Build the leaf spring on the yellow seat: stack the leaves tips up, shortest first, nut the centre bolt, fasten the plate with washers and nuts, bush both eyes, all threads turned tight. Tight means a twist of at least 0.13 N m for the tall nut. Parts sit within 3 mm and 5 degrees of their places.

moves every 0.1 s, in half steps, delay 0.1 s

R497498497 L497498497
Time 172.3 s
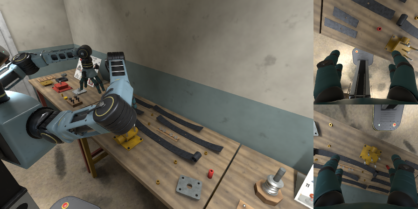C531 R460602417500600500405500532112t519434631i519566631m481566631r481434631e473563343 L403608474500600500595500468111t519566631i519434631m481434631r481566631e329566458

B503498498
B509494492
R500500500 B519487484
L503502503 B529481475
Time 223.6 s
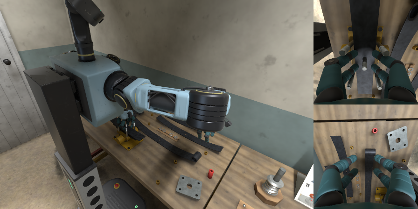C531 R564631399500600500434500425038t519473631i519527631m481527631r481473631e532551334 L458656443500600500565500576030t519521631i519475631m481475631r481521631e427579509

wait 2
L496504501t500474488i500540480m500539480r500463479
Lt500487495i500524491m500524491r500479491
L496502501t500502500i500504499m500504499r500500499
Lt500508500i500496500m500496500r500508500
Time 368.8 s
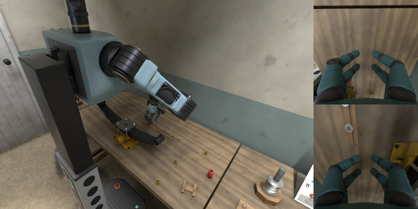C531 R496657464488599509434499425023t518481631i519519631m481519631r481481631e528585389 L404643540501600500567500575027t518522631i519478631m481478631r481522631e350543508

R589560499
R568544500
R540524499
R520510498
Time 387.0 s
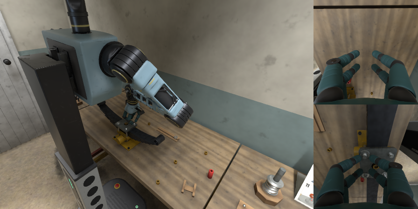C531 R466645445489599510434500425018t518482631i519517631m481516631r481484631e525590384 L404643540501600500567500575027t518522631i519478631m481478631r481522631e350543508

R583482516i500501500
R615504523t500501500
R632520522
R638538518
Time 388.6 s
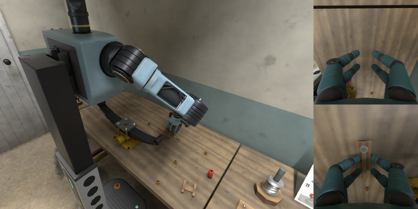C531 R530668449488599510434499425022t518481631i519519631m481519631r481481631e535580375 L404643540501600500567500575027t518522631i519478631m481478631r481522631e350543508

hold
hold
hold
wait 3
R499512497t500502499i500497499m500498499r500502499
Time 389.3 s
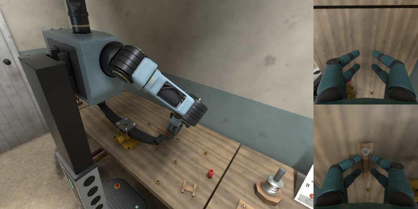C531 R532669449489599510434500425022t518481631i519519631m481519631r481481631e535580375 L404643540501600500567500575027t518522631i519478631m481478631r481522631e350543508

R501524498t500506498i500492498m500492498r500508498
R501534498t500502499i500498499m500498499r500502499
R501532498t500505499i500493498m500493498r500507498
R499524497t500500501i500500501m500500501r500500501
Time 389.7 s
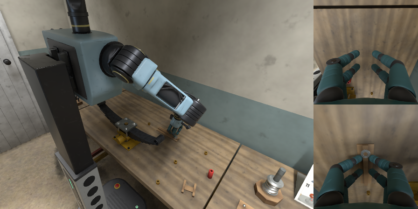C531 R532673449488599510434500425014t518485630i519515630m481515630r481485630e534581376 L404643540501600500567500575027t518522631i519478631m481478631r481522631e350543508

R499514497t500501500i500497500m500497500r500503500
Rt500498501i500503502m500503502r500497502
Rt500502499i500496499m500497499r500503499
R501502498t500506498i500492497m500492497r500508497
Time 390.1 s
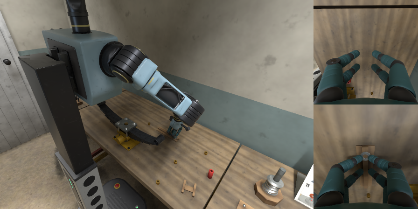C531 R532675449489599510434500425012t518486630i519513630m481514630r481486630e533582377 L404643540501600500567500575027t518522631i519478631m481478631r481522631e350543508

Ri500491496m500490496r500509496
Rm500493498r500507498
Rt500503500i500496499m500498500r500501500
Rt500501500i500498499m500502501r500498501
Rt500500501i500499500m500504501r500497501
R499502497502500501500t500502500i500495499m500499500r500501500
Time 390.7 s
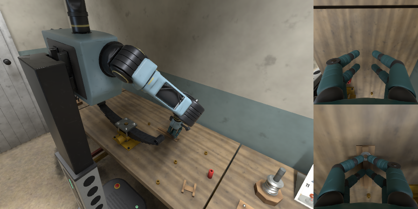C531 R532675449489599510434500425006t518489629i519511629m481507628r481493628e533582377 L404643540501600500567500575027t518522631i519478631m481478631r481522631e350543508

R499504497t500506498i500490496m500493497r500507497
Rt500507497i500488495m500491496r500509496
hold
hold
hold
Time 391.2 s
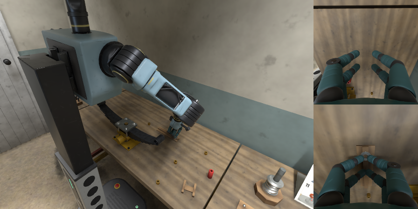C531 R532675449489599510434500425006t518489630i519511629m481506628r481494628e533582377 L404643540501600500567500575027t518522631i519478631m481478631r481522631e350543508

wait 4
R497496497500498500500
R491480495
R474458489e515480480
R451434483t500504498i500493497m500498499r500502499
R424420476t500503499i500494498m500500499r500501500
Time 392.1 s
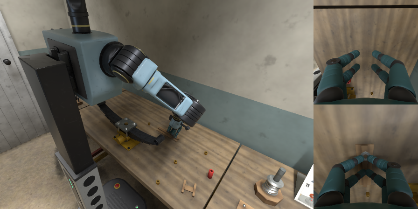C531 R530673449489599510435500424006t518489630i519511629m481506628r481494628e533581376 L404643540500600500567500575027t518522631i519478631m481478631r481522631e350543508

R405416469i500493497m500498499r500502499
R393418467t500505498i500491496m500496498r500504498
R387420467t500506498i500490496m500494498r500505498
R382424468t500507497i500488495m500493497r500507497
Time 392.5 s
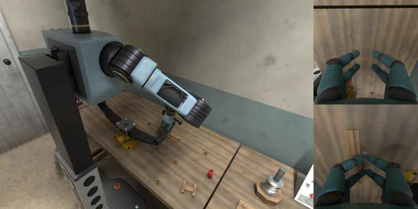C531 R517660445490599511435501424006t518489630i519510629m481507628r481493628e536577369 L404643540501600500567500575027t518522631i519478631m481478631r481522631e350543508

R380428467499502502500
R376432468
R373434469
R373440471
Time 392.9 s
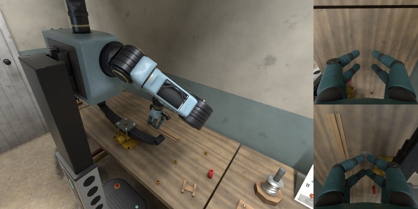C531 R501650440490599511434501425006t518489630i519510630m481506628r481494628e536577366 L404643540501600500567500575027t518522631i519478631m481478631r481522631e350543508

R374450473
R379462477e471540541
R388474482e467542546
R399486486t500504498i500493497m500498499r500501499
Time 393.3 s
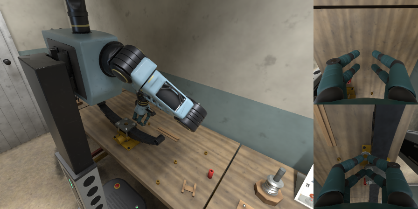C531 R479640436489599511434501425006t518489630i519510630m481506628r481494628e532583370 L404643540501600500567500575027t518522631i519478631m481478631r481522631e350543508

R411494488t500501500i500497499m500502501r500497501
R427502492
R441504492
R456506493499500502500
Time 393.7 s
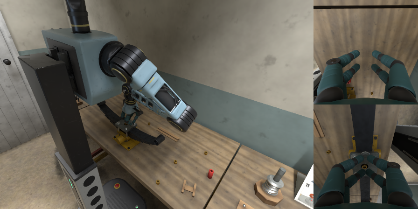C531 R465638434489599510434501425006t518488630i519510630m481507628r481492628e526589377 L404643540501600500567500575027t518522631i519478631m481478631r481522631e350543509

R468504495
R478504497
R484504497
R489504496
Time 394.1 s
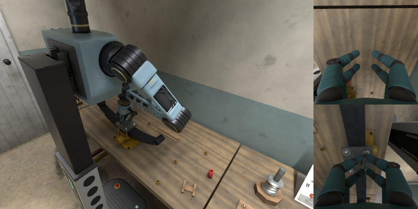C531 R457639434489599510434500425006t518488630i519510629m481508629r481491628e522592379 L404643540501600500567500575027t518522631i519478631m481478631r481522631e350543509

hold
R497500497
hold
hold
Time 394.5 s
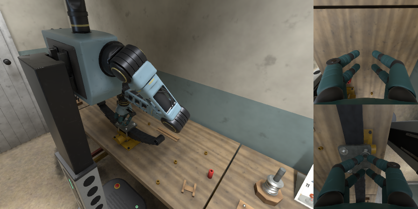C531 R456640434489599510434500425006t518488630i519510629m481508629r481491629e521593380 L404643540501600500567500575027t518522631i519478631m481478631r481522631e350543509

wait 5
R499508496
R499518496
R499522496
R499518496
R499514496
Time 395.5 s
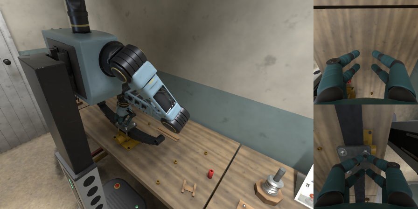C531 R456642433488599510434500425006t518488630i519510629m481508629r481491629e521593379 L404643540501600500567500575027t518522631i519478631m481478631r481522631e350543509

R499512497
R501512498
R501512498
hold
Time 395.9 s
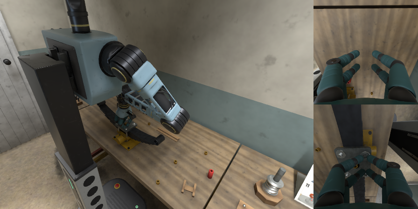C531 R456644433489599510434500425006t518488630i519510629m481508629r481491629e521593379 L404643540501600500567500575027t518522631i519478631m481478631r481522631e350543509

hold
hold
hold
Ri500499499m500501500 L512498489499496497500
Rt500498500i500502500m500505501r500496501 L529498478495492496500
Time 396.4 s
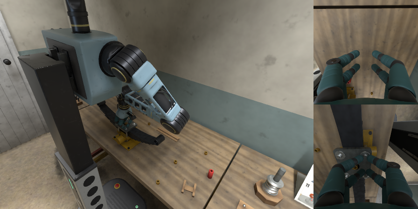C531 R456645433489599510434500425006t518488630i519510629m481508629r481491629e521593379 L404643540501600500567500575027t518522631i519478631m481478631r481522631e350543509

R499498497t500495500i500507501m500509502r500492502 L558504461494488494500
R501494498t500492501i500510502m500511502r500489502 L585512445494486492500
R505482498502502501500t500491501i500511502m500511502r500489502 L605522430494488492500e565506539
R515470499502504501500t500494501 L613528423494488492500e579512542
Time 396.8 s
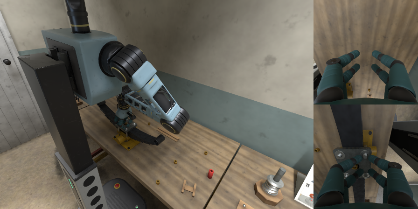C531 R456645433489599510434500425015t518484630i519515630m481515630r481486630e521593379 L411644536503600498563500578027t518522631i519478631m481478631r481522631e353544511

R546468501502506501500i500504500 L619530420494490492500
R580470507503510503500 L617532420494490494500
R611480509503510503500 L617532418494490494500
R628486508503510503500 L617534418496490492500
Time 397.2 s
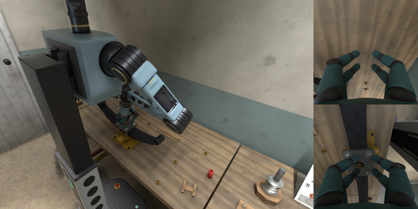C531 R461641434488599511432500427028t518478631i519522631m481522631r481478631e525591376 L430649524507600495558500582027t518522631i519478631m481478631r481522631e366546517

R637492507502508501500 L618534416496490492500
R640498504502508501500 L617536418496490492500e607540508
R641504502502508501500 L617536418494490492500e608542499
R640508498502508501500 L617536420495490490500e609544491
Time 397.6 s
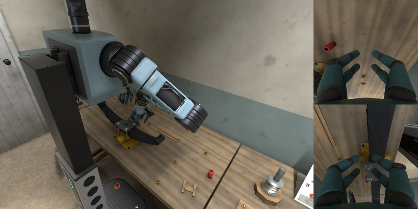C531 R482639436487598513428500430028t518478631i519522631m481522631r481478631e534580366 L449655511511599493553500585027t518522631i519478631m481478631r481522631e383553520

R639514495504508501500 L615536417497490490500
R639518491504508501500 L614536417497490490500
R636526486504510501500 L614538417497490490500
R636532481502510501500 L613538418497488490500
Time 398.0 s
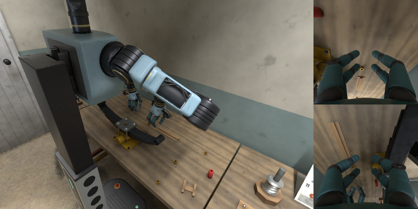C531 R505641436487598515425500433028t518478631i519522631m481522631r481478631e538570357 L467661499515598491548500588027t518522631i519478631m481478631r481522631e400560518

R631538476502510501500 L610538420497488490500
R628544472503508499500 L604536426497490490500e591548440
R623550469503508499500 L587532437498492493500
R621556463503510499500 L565524453498494493500
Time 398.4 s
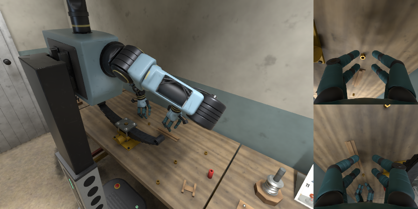C531 R524646433486598516422499437028t518478631i519522631m481522631r481478631e539565352 L484666487519598490543501590027t518522631i519478631m481478631r481522631e415569510

R616562460504510501500 L539514473
R612566458504510501500
R612566458503510499500
R611566460503510499500 L498500499
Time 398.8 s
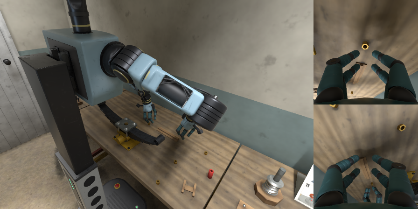C531 R546657427486597519419499441028t518478631i519522631m481522631r481478631e538565352 L495670480522597490541501591027t518522631i519478631m481478631r481522631e422572504

R612560465503510499500
R607554472503510499500
R591540481
R570526488501506498500
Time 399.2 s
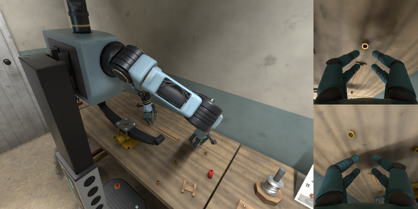C531 R562666422486597521416499445028t518478631i519522631m481522631r481478631e538570356 L495670480523597490540500591027t518522631i519478631m481478631r481522631e423572504

R541514493
R518504498
hold
hold
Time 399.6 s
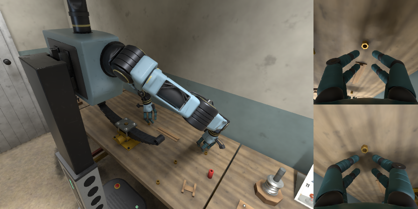C531 R573671419486597522415500448028t518478631i519522631m481522631r481478631e537573362 L495670480523597490541500591027t518522631i519478631m481478631r481522631e422572504

hold
hold
hold
hold
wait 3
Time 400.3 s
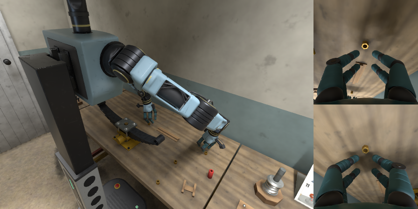C531 R574671420487597522415500448028t518478631i519522631m481522631r481478631e537573362 L495670480523597490541500591027t518522631i519478631m481478631r481522631e422572504

R497498501 L495500502
R495498502
hold
hold
hold
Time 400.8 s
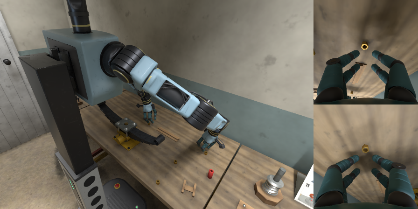C531 R573671420487597521415500448028t518478631i519522631m481522631r481478631e537573362 L495671480523597490541500591027t518522631i519478631m481478631r481522631e422572504

R498498499
hold
R498498499500496500500t500503499i500497499m500497499r500503499
R497502497500492500500t500507498i500491498m500491497r500509497
R498506495500482500500t500503499i500497499m500496499r500504499
R498512493500472500500t500506499i500492498m500491498r500509498
R498516493500468500500t500497501i500503501m500503501r500497501
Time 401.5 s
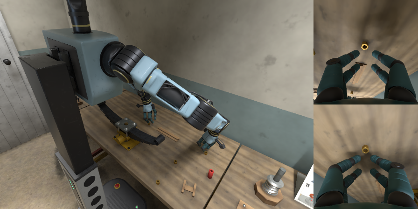C531 R573671420486597521417500445018t518483630i519517630m481517630r481483629e537574363 L494671480523597490541500591027t518522631i519478631m481478631r481522631e422572504

R498518493500470500500
R498520495501478498500i500505502
R497526497499486497500m500503501r500497501
R497526497t500504501i500496501m500497501r500503501
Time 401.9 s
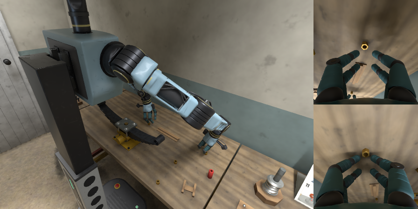C531 R574674418483597519427500432022t518480631i519519630m481518630r481482630e537576367 L495671480523597490541500591027t518522631i519478631m481478631r481522631e422572504

R497518497498496499500t500504500
Rt500505500i500495500m500496500
Rt500506500i500495500m500495500r500505500
Rt500504499i500493498m500494498r500506498
